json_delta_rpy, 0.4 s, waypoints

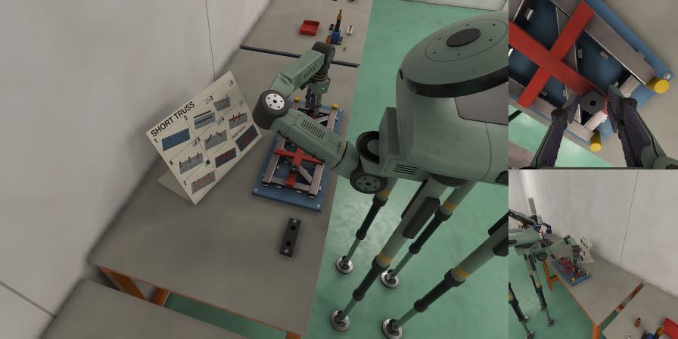R 437 -394 79, 0 0 -100, 57 -82 0, 44. Base. Camera 416 707 919, 16 -63 -76, -97 -24 0

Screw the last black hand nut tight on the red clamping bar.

{"arm": {"position": {"x": -0.1, "y": 0.3, "z": 0.3}, "rotation": {"roll": 0.0, "pitch": 0.0, "yaw": 0.6}, "grip": 0.19}, "base": {"forward": 0.0, "left": -0.2, "turn_left": 0.0}}
